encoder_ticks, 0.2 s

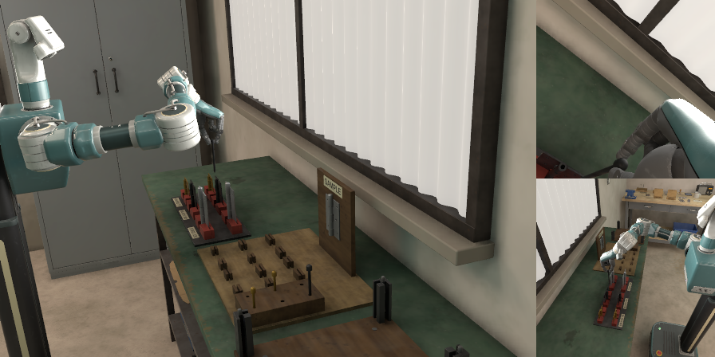R joints 95 20 -80 105 61 -96 80, 537 59 1029, 0 -1 -100, 100 0 0, 2, tips 16 34 124, 16 57 126, 7 45 63, -10 43 56, -22 42 51. Torso joints 631. Base. Camera 186 -1647 1490, 28 90 -33, 95 -31 -6
3131,2280,1143,3238,2738,957,2953,2,16,34,124,16,57,126,7,45,63,-10,43,56,-22,42,51,631,0,0,2048

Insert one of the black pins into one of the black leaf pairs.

3125,2231,1118,3203,2718,975,2976,0,17,49,119,18,42,120,7,45,63,-10,43,56,-21,42,51,632,0,0,2048
